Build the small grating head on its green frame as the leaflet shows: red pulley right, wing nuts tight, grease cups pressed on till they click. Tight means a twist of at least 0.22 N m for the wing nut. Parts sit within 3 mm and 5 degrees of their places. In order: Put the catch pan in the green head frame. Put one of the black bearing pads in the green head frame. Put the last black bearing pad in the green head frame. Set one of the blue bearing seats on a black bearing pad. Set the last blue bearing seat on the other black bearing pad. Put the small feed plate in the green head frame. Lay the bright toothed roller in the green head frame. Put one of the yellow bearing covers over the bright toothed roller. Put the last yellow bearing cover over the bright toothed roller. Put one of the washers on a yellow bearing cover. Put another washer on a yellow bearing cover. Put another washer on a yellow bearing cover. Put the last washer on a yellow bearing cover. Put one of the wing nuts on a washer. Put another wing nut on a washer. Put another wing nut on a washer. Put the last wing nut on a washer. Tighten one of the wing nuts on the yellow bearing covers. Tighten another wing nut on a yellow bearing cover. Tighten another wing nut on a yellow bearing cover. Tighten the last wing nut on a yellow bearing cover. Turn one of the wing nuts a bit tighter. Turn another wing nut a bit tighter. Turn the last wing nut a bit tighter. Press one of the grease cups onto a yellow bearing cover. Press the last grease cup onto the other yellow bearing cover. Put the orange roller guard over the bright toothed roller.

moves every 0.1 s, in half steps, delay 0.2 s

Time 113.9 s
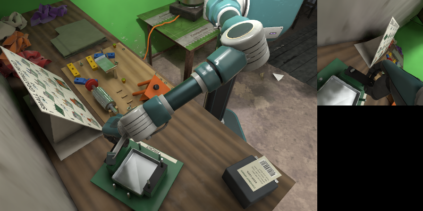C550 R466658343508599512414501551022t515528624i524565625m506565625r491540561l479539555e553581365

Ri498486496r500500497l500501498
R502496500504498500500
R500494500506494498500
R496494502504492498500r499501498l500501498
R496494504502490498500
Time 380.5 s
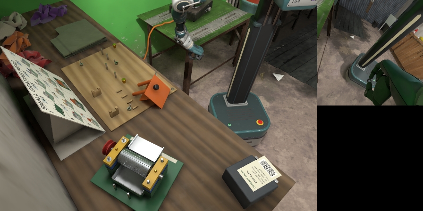C550 R557730538502600500600498505004t518533607i518558609m506545563r489542556l478542551e526610498

hold
hold
R500490498500502500500
R500462496500508500500
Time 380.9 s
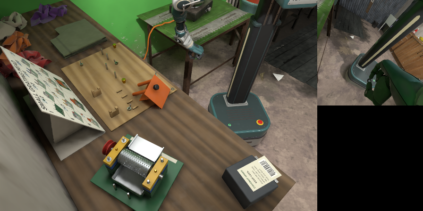C550 R557730538502600500600498505004t518533607i518558609m506545563r489542556l478542551e526609498

R498430490500516500500
R496408482502528500500i501494496r500501500
R493398472500540500500
R489392460500548502500
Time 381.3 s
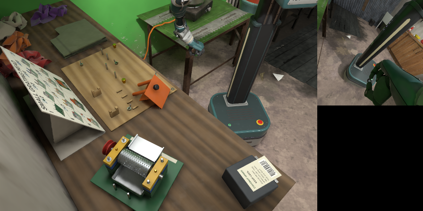C550 R556720537502600500600498496004t518533607i518558609m506545563r489542556l478542551e524603496

R485390452500550502500
R483390444500552500500
R482390438500554500500
R480390432500556500500
